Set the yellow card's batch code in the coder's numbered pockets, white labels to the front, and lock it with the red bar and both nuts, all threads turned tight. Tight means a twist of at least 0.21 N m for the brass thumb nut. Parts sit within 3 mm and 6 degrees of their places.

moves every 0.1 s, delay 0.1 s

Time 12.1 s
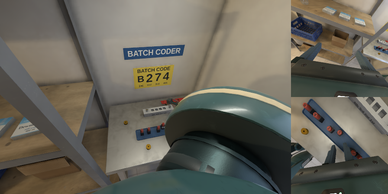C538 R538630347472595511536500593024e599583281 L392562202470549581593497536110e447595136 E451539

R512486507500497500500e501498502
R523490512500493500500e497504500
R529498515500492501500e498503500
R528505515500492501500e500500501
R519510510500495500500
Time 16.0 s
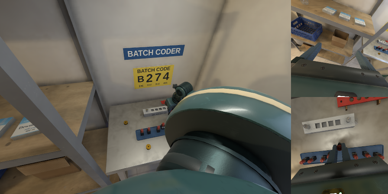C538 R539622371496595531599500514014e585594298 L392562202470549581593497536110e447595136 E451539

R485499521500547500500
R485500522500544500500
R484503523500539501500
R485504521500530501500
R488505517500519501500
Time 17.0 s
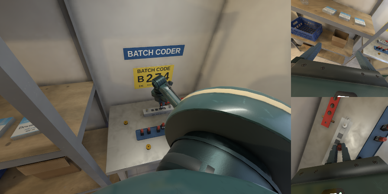C538 R529624385520595524577500437014e562599317 L392562202470549581593497536110e447595136 E451539

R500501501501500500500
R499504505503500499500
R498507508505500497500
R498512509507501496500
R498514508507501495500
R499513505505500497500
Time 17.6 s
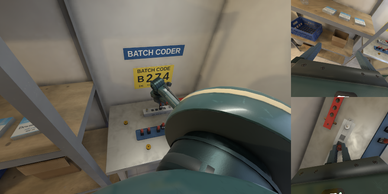C538 R528628388524592531577501436014e561600316 L392562202470549581593497536110e447595136 E451539

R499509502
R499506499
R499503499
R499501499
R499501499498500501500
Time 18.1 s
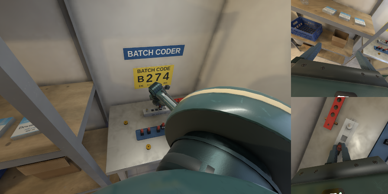C538 R528631389526590534577502436014e561601315 L392562202470549581593497536110e447595136 E451539

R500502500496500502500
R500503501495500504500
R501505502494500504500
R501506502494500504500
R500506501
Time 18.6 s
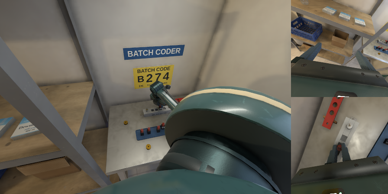C538 R528633389522594527577500436014e560601317 L392562202470549581593497536110e447595136 E451539

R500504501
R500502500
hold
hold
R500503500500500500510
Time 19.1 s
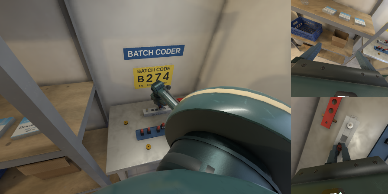C538 R529634390520595525577500436014e560601317 L392562202470549582593497536110e447595136 E451539

hold
hold
hold
R500495500
R500487500
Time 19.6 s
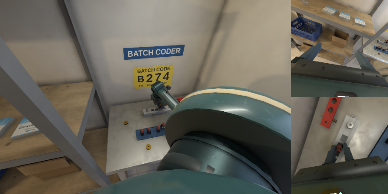C538 R529634389520595525577500436024e560601316 L392562202470549581593497536110e447595136 E451539

R500479497500494500500
R500475490500484500500
R500480482500472500500
R500490476500461500500
R499498472500454500500
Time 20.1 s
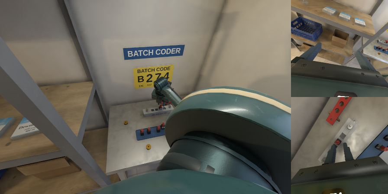C538 R528625384512595530592500461024e566599315 L392562202470549581593497536110e447595136 E451539

R498501469499452500500
R498501468499452499500
R499500469500452499500
R499501468500452500500
R499501467500453500500
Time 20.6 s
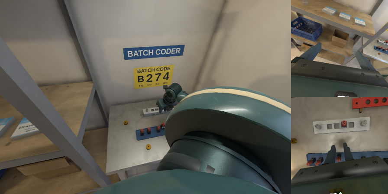C538 R528625366483595527585500553024e588591299 L392562202470549581593497536110e447595136 E451539

R500502467500454499500
R500503470500457499500
R500507477499467500500
R501513488499482500500
R501514496500493500500
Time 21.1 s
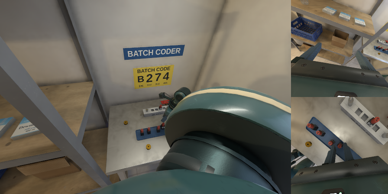C538 R528627353471595512538500592024e595584294 L392562202470549581593497536110e447595136 E451539

R500508499
hold
hold
R500505500
R500511500
R501515500
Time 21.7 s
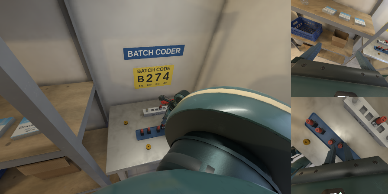C538 R528631353471595511535500593024e595585292 L392562202470549581593497536110e447595136 E451539

R500515500
R500514500
R500512500
R500507500
hold
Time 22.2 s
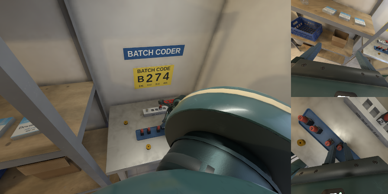C538 R528638353471595511536500593024e595586291 L392562202470549581593497536110e447595136 E451539

hold
hold
R500500500500500499476
hold
R500500500500500500500
hold
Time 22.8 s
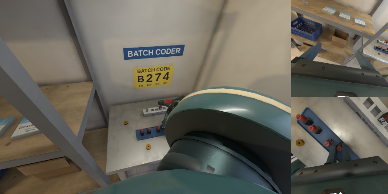C538 R528638353472595511535500593015e595586292 L392562202470549581593497536110e447595136 E451539

hold
hold
R500496500
R500490500
R500479500
R500469500
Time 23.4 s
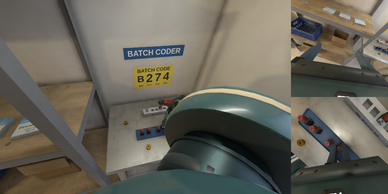C538 R528636353471595511536500593015e595585292 L392562202470549581593497536110e447595136 E451539

R498466509500498500500
R495472524500496500500
R492483538500495500500
R490492545500494500500
R489499546500493500500
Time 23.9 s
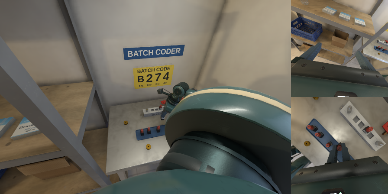C538 R525622364471595509530500595015e593580308 L392562202470549581593497536110e447595136 E451539

R490502544500494501500
R492504536501496501500
R495504525
R497504514
R499502506500500500500
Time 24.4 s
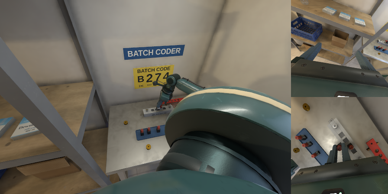C538 R521623381469595507523500597015e587575320 L392562202470549581593497536110e447595136 E451539

hold
hold
hold
hold
R498503504502500498500
R497507508504500497500
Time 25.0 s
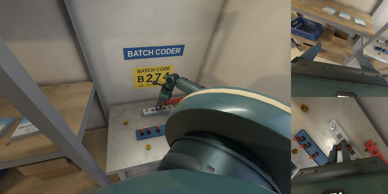C538 R521624384470595508523499597015e586575322 L392562202470549581593497536110e447595136 E451539

R497512510506500496500
R497515509506500496500
R498513505504500497500
R499509502502500499500
R500506499
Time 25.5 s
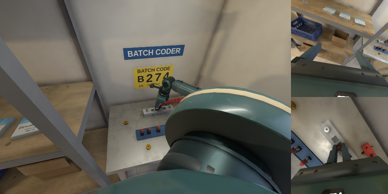C538 R520631387476596515522490597015e584576323 L392562202470549581593497536110e447595136 E451539

R500503498
R499501498
R499501499499500501500
R500502500496500502500
R501504501494500504500
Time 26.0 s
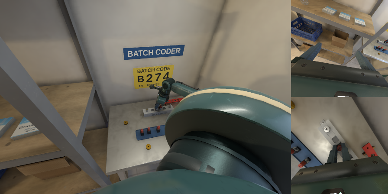C538 R520631387475596515523491597015e584576323 L392562202470549581593497536110e447595136 E451539

R501505501494500504500
R501505501495500503500
R501505501496500502500
R500505501
R500503500
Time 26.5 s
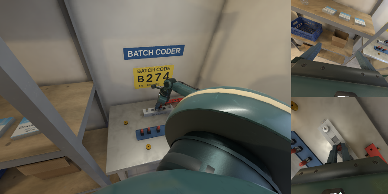C538 R520634388469595506523501597015e582577324 L392562202470549582593497536110e447595136 E451539

hold
hold
R500502500500500500510
hold
R500502500
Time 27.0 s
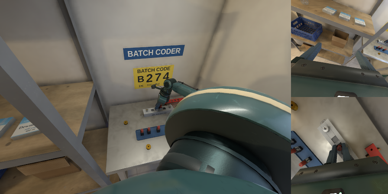C538 R520634388470595507523501597025e582578324 L392562202470549581593497536110e447595136 E451539

hold
R500496500
R500489500
R499481496500497499500
R496475488500492498500
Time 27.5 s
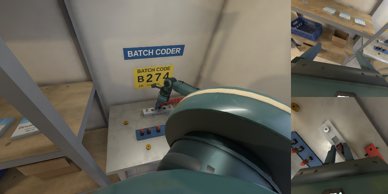C538 R520631387470595507523501597025e582577324 L392562202470549581593497536110e447595136 E451539

R491478475500485498500
R487489461500476497500
R484498452500471496500
R482500449500469495500
R482501449501468495500
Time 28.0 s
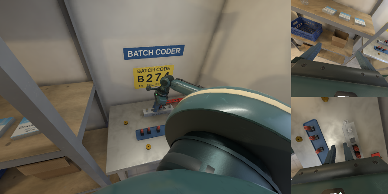C538 R513625367476597495480500598025e586572324 L392562202470549581593497536110e447595136 E451539

R483501449501468496500
R485502453501471496500
R486503460502475497500
R490507472502482498500
R495513485500491499500
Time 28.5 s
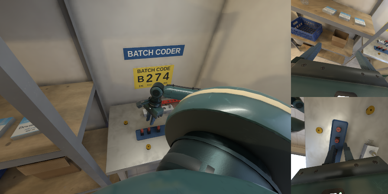C538 R506626345487599489437500577025e584569327 L392562202470549581593497536110e447595136 E451539

R498512496500497500500
R499507500
hold
hold
hold
R501506500
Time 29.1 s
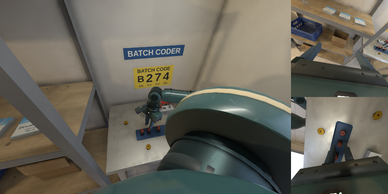C538 R505630344487599489434500576025e584570327 L392562202470549581593497536110e447595136 E451539

R501512499
R500515499
R499515500
R500515500
R500512500
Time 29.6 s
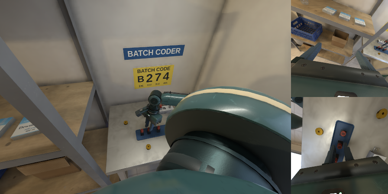C538 R505635343487599489435500576025e583573326 L392562202470549581593497536110e447595136 E451539

R500507500
hold
hold
hold
R500500500499500500475
hold
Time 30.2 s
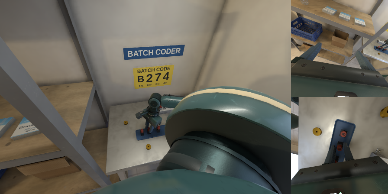C538 R506639343487599489435500576025e583574325 L392562202470549581593497536110e447595136 E451539

hold
hold
hold
hold
R500496500
R500488500
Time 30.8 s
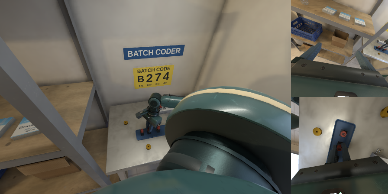C538 R506639343487598488435501576015e583574325 L392562202470549581593497536110e447595136 E451539

R500477500
R500467501500501500500
R501466504500510500500
R502474509500525500500
R503485514500537500500
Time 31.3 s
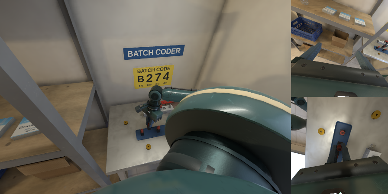C538 R506625345486598490443500582015e585568327 L392562202470549581593497536110e447595136 E451539

R503494517500543500500
R503499517500544500500
R503500517500545500500
R503500518501545500500
R504500518501545500500
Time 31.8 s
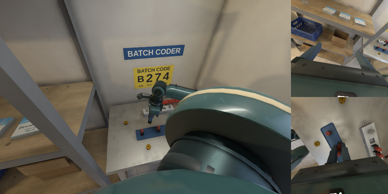C538 R507622352483598501508500600015e586573323 L392562202470549581593497536110e447595136 E451539

R505500517500545500500
R504500517500545500500e489517498
R504500516500545500500e487518499
R505500516500544500500
R506499516500544499500
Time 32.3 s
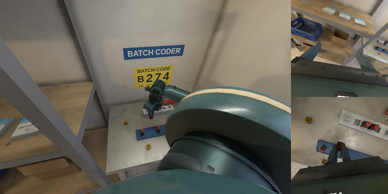C538 R509622362491598515583499556015e580582322 L392562202470549581593497536110e447595136 E451539

R505499516500545499500
R505500515500545500500e487501511
R505500514500545500500e493488516
R505499515500544500500e495481520
R505499515500544500500e495479520
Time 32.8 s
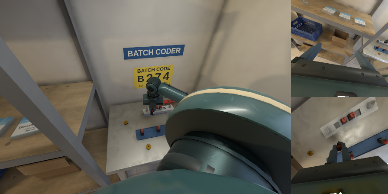C539 R516619370506598517597498477015e577578327 L394559204471549582594497535110e447592137 E451539

R505501517500542500500e492485517
R505503521500539500500e486497511
R504505520500531500500e487499509
R502505516500520500500e491497507
R502503510501511500500e495498504
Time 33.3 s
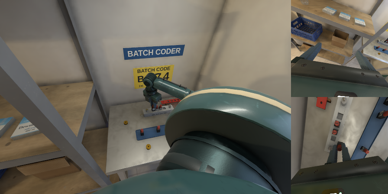C538 R515623380516598509563497423015e569577335 L392562202470549581593497536110e447595136 E451539

Re498500501
hold
R500500500500500500500
hold
R499502502501499500500
R497505506504498498500
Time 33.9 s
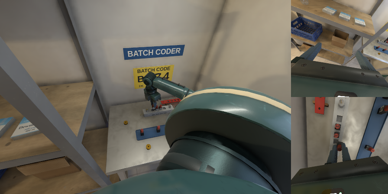C538 R515624382516598509558498419015e568577335 L392562202470549581593497536110e447595136 E451539

R497509510506496497500
R497513510508495496500
R498514507507496497500
R498512503
R499508501
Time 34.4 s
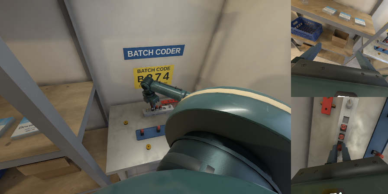C538 R514629385520596520563503422015e566579335 L392562202470549581593497536110e447595136 E451539

R499504499
hold
R499501498499500500500
R499502499497500501500
R500503501495500503500
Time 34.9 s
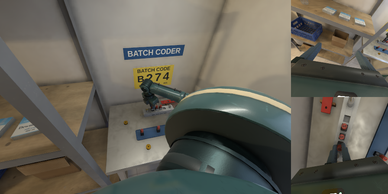C538 R514631385521596520563503423015e566580334 L392562202470549581593497536110e447595136 E451539

R500504501494500505500
R501505502495500505500
R500506501496500503500
R500506501
R500504500
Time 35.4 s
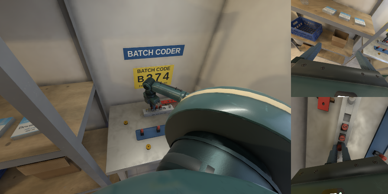C538 R514634386515598512563500422015e565581334 L392562202470549581593497536110e447595136 E451539

hold
hold
R500502500500500500510
hold
hold
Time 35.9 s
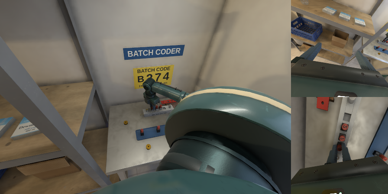C538 R514635386515598512563500422024e565581334 L392562202470549581593497536110e447595136 E451539

hold
R500498500
R500492501
R501485500500499500500
R507477498500494500500
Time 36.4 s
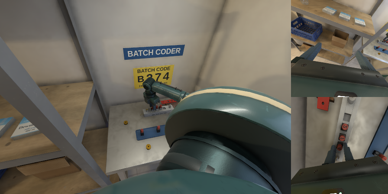C538 R514632386515598512563500423025e566580334 L392562202470549581593497536110e447595136 E451539

R514475495499489501500e524477501
R521483493499484501500e532467499
R525494490498481501500e534464495
R526500490498480501500e532467491
R525500490498479501500e528484484
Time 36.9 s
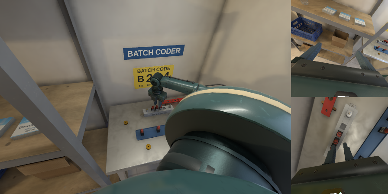C538 R525625382509599513583500444025e581564333 L392562202470549582593497536110e447595136 E451539

R527500489498477501500e524508474
R531501487497475501500e521526465
R537500486497473500500e521523462
R542500484497468500500
R547500483497464500500
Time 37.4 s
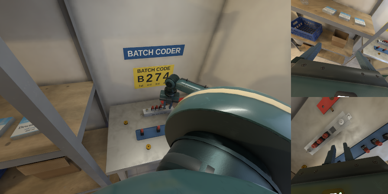C539 R543621376502599511598500481025e594568318 L393559204471549582594497535110e447592137 E451539

R549500482497462499500
R549499482497461499500e517502463
R548499481497460498500e512505465
R549500481497461497500e507509467
R549500481497461497500e504508470
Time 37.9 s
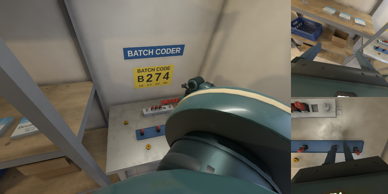C539 R571621365497600505584500554025e604571294 L393559204471549582594497535110e447592137 E451539

R546501482497463497500e503506474
R540503484498468497500e504500479
R530507488499476498500e501503484
R516512494499487499500e496509491
R505514498e495509497
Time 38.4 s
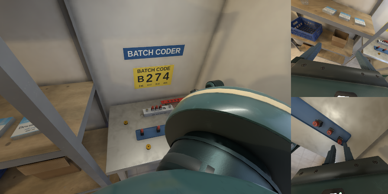C538 R585627359499600500548500588025e602577285 L392562202470549582593497536110e447595136 E451539

R500508501500499499500e498504500
hold
R499500500
hold
R500502500
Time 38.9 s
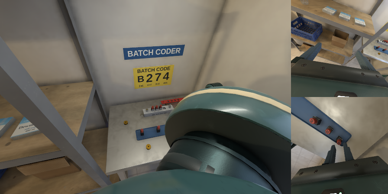C538 R585629359500600500547500588025e601578285 L392562202470549581593497536110e447595136 E451539

R499508500
R499514499
R499517499
R499516500
R500514500
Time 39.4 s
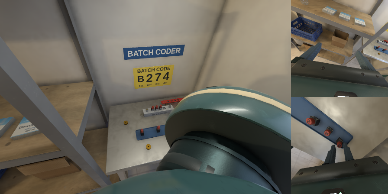C538 R585635358500600500547500588025e601579285 L392562202470549581593497536110e447595136 E451539

R500511500
R500506500
hold
hold
R500500500500500500475
hold
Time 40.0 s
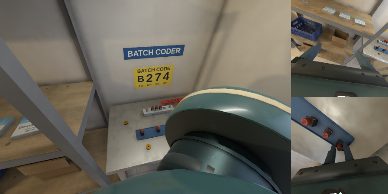C538 R585638358500600500547500588024e600581285 L392562202470549581593497536110e447595136 E451539

hold
hold
R500499500
R500493500
R500484500
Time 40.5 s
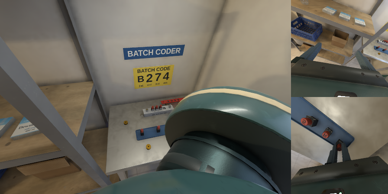C538 R585637358500600500547500588014e600580285 L392562202470549581593497536110e447595136 E451539

R500472500500501500500
R499463501500504500500
R491467505500517500500
R483480509500532500500
R477491512500542500500
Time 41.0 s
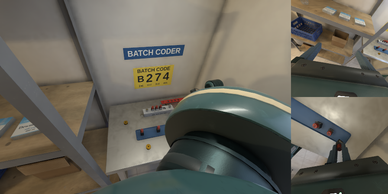C538 R582623360500600501561499579014e601578286 L392562202470549581593497536110e447595136 E451539

R476497513500546501500e489510520
R476499514500547501500e494501520
R476500513500547500500e498493520
R476500513500547500500e496496520
R476500513500547501500e495496520
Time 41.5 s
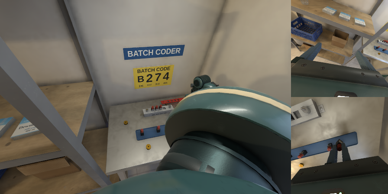C538 R569622367501600501600499500014e597580299 L392562202470549581593497536110e447595136 E451539

R476500513500548501500e496493521
R476499513500548500500e495493521
R476500513500547500500e491498521
R475499513500547500500e492495521
R475499513500547500500e490497521
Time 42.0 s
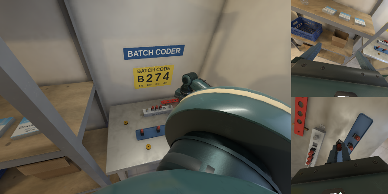C538 R556622374501600500566499425014e593578310 L392562202470549581593497536110e447595136 E451539

R476499513500547500500e486502520
R476500513500547500500e487500520
R476500513500547500500e488494521
R475502515500544500500e485496521
R475504518500538500500e481500521
